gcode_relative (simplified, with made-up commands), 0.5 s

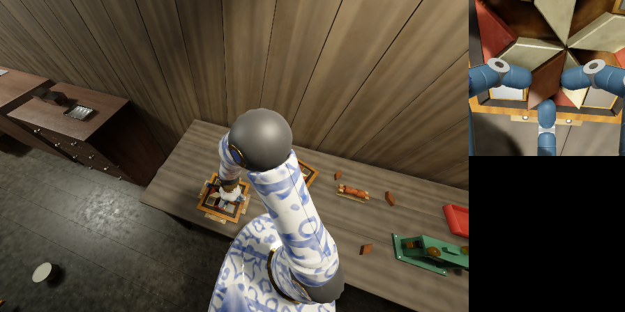R 246 280 830, 0 0 -100, 92 -39 1, 29, tips 0 -23 133, 20 11 132, -19 11 132. Base. Camera 7 175 1583, 52 19 -83, 34 -94 0

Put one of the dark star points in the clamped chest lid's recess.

G91 G1 X-0.4 Y0.2 Z-0.2 A0.0 B0.0 C0.0 S31.7
M100 (thumb) 0.0 -3.4 1.0
M100 (index) 2.6 2.6 0.9
M100 (middle) -1.6 1.5 0.1
